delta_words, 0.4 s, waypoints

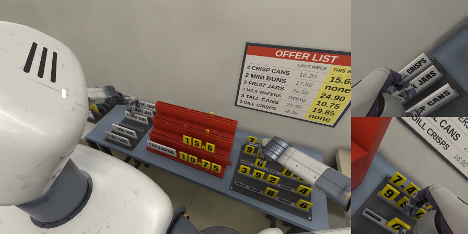R 323 684 463, 2 100 4, 44 -4 89, 26, tips 15 26 124, 24 67 125, 7 67 126, -10 40 66, -21 39 59. L -292 684 816, 1 100 4, -45 4 -89, 26, tips 15 -27 124, 24 -68 125, 6 -68 125, -10 -40 66, -21 -39 60. Base. Camera 1571, -5 67 74, 100 8 0

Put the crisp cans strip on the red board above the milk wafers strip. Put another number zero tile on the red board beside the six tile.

R down 18 tipaway 0 close 10t500504500i500494500m500493500r500501500l500500500 L down 20 tipaway 0 close 12t500493500i500507500m500507500r500500499l500500500 B500500500
